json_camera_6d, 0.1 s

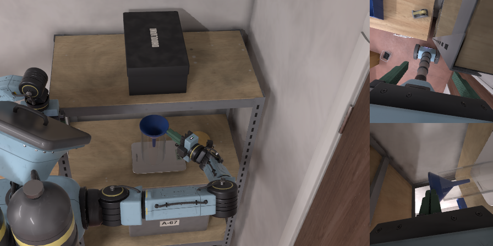R -55 38 1796, -73 -52 44, -6 69 72, 1. L -447 30 1501, -6 70 72, 99 -6 13, 110. Camera 2558, 6 -70 -72
{"right": {"position": [-0.055, 0.038, 1.796], "rotation": [0.683, -0.497, 0.536, -0.058, 0.694, 0.718], "gripper": 0.001}, "left": {"position": [-0.447, 0.030, 1.501], "rotation": [-0.130, -0.717, 0.685, 0.990, -0.055, 0.130], "gripper": 0.110}}

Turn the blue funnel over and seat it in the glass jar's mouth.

{"right": {"position": [-0.056, 0.042, 1.800], "rotation": [0.683, -0.498, 0.535, -0.057, 0.694, 0.718], "gripper": 0.018}, "left": {"position": [-0.447, 0.030, 1.501], "rotation": [-0.130, -0.717, 0.685, 0.990, -0.055, 0.130], "gripper": 0.110}}
